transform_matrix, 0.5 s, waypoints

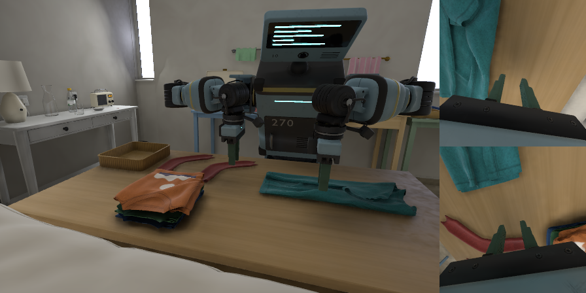R 495 -180 94, -6 0 -100, 100 -4 -6, 32. L 610 82 94, -4 0 -100, 100 -3 -4, 32. Base. Camera 1246 4 354, -92 -28 -27, -29 96 0
right matrix: 0.038 0.997 -0.060 0.495 0.999 -0.038 -0.002 -0.180 -0.004 -0.060 -0.998 0.094; gripper: 0.032
left matrix: 0.028 0.999 -0.042 0.610 1.000 -0.028 0.001 0.082 -0.001 -0.042 -0.999 0.094; gripper: 0.032
base: 0.000 0.000 0.000

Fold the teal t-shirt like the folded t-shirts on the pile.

right matrix: 0.474 0.880 -0.025 0.450 0.881 -0.474 -0.001 -0.155 -0.012 -0.022 -1.000 0.086; gripper: 0.035
left matrix: 0.469 0.883 -0.019 0.580 0.883 -0.469 0.002 0.029 -0.008 -0.018 -1.000 0.092; gripper: 0.035
